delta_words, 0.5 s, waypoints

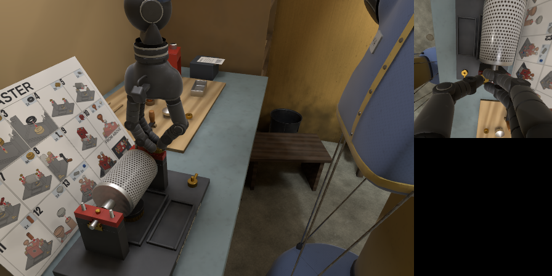R -95 342 509, -1 100 0, -97 -1 24, 0, tips 0 -10 173, 15 9 177, -15 13 177. Camera 1293, 1 55 84, 100 -3 0

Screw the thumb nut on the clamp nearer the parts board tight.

R left 1 down 3 near 1 cw 56t500519491i500485492m500482492
